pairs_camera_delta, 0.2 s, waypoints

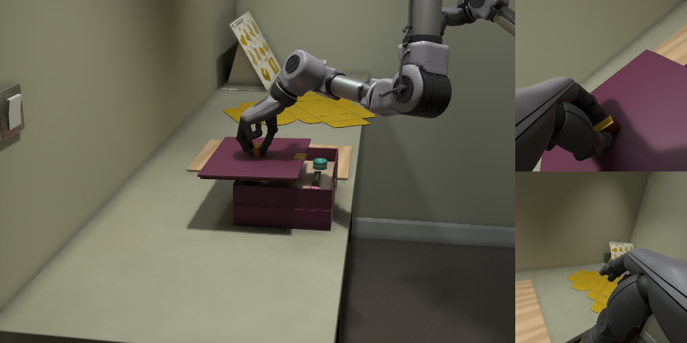R 461 -374 2086, -56 76 33, -44 -61 66, 96, tips 15 -12 123, 26 105 124, 5 106 125, -16 106 122, -40 102 103. L 2 -53 1729, 0 95 33, 98 6 -17, 9, tips 15 -36 123, 22 -60 125, 5 -60 124, -12 -43 56, -28 -40 50. Base. Camera 676, 0 -94 -33

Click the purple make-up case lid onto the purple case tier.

R: position x=+0 y=+0 z=+0 rotation rx=+0.0 ry=-0.1 rz=+0.0 | L: position x=+40 y=-5 z=+15 rotation rx=+0.1 ry=-0.4 rz=-0.4 grip=-9 thumb thumb_x=+4 thumb_y=-30 thumb_z=-15 index index_x=-1 index_y=+16 index_z=-6 middle middle_x=+0 middle_y=+15 middle_z=-7 ring ring_x=+0 ring_y=+0 ring_z=+0 little little_x=+0 little_y=+1 little_z=+0 | base forward=+0 left=+0 turn_left=+0.0
